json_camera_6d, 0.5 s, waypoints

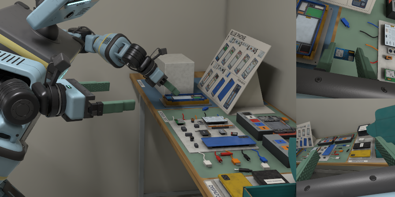R -68 -7 1038, 86 -6 50, 49 33 -81, 110. L 100 -30 1874, 73 60 33, 19 28 -94, 39. Base. Camera 585, 1 -96 -28
{"right": {"position": [-0.068, -0.007, 1.038], "rotation": [0.117, -0.941, -0.318, 0.489, 0.333, -0.806], "gripper": 0.110}, "left": {"position": [0.100, -0.030, 1.874], "rotation": [0.660, -0.746, -0.086, 0.194, 0.280, -0.940], "gripper": 0.039}, "base": [0.000, 0.000, 0.000]}

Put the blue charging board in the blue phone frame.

{"right": {"position": [-0.068, -0.007, 1.038], "rotation": [0.117, -0.941, -0.318, 0.489, 0.333, -0.806], "gripper": 0.110}, "left": {"position": [0.089, -0.053, 1.980], "rotation": [0.660, -0.746, -0.092, 0.186, 0.280, -0.942], "gripper": 0.034}, "base": [0.000, 0.000, 0.000]}
